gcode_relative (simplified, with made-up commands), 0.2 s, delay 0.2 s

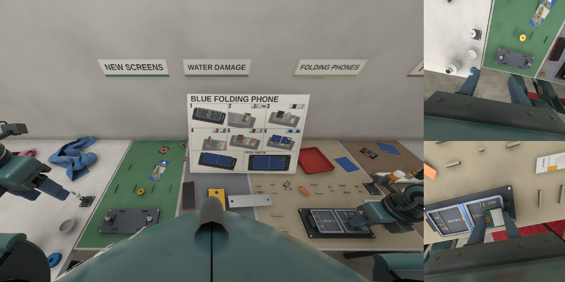R 237 -485 844, 0 0 -100, 0 -100 0, 37. L 250 386 1034, 0 -1 -100, 0 -100 1, 60. Base. Head 0 46. Camera 110 0 1359, 69 0 -72, 0 -100 0

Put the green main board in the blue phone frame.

T1 G91 G1 X0.0 Y0.0 Z0.0 A0.0 B0.0 C0.0 S51.8
